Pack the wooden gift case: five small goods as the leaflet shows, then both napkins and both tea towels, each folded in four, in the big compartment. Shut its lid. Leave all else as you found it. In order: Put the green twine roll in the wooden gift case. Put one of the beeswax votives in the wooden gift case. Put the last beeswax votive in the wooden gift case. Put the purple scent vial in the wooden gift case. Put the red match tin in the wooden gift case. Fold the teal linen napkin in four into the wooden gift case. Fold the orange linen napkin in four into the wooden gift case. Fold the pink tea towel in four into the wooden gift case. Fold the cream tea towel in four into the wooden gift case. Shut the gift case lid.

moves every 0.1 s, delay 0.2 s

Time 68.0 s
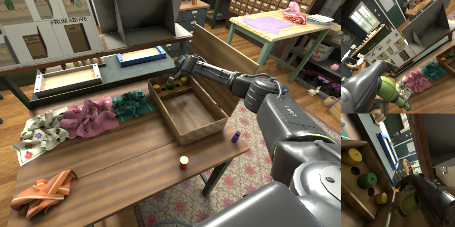C548 R523617430528584546447474580043t515518624i524576626m506576625r490540566l479540559e575572332 L437511345500600499542499409096t515512623i521394624m504394625r487393622l472396602e421502265 E475548

R497491456491499514500
R501493456491498513500
R507496456493497510500
R514498456495495506500
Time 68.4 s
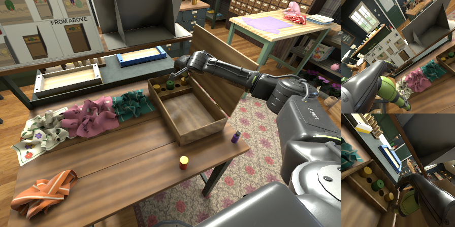C547 R519610412510593536451473583043t515518624i524576626m506576625r490540566l479540559e589570328 L437511345500600499542499409096t515512623i521394624m504394625r487393622l472396602e421502265 E475548

R519500457496494504500e531488481
R522502458497493503500e530486479
R522503459497493503500e529485477
R522503459497493503500
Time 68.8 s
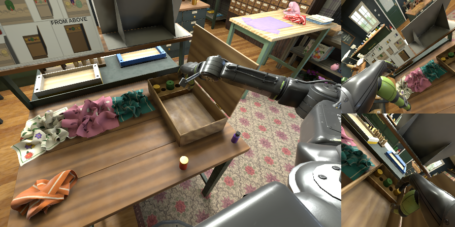C547 R523609394499595530448474581043t515518624i524576626m506576625r490540566l479540559e604567319 L437511345500600499542499409096t515512623i521394624m504394625r487393622l472396602e421502265 E475548

R523503459497493503500
R523503459498493502500
R523502459498493502500
R522502459498493503500
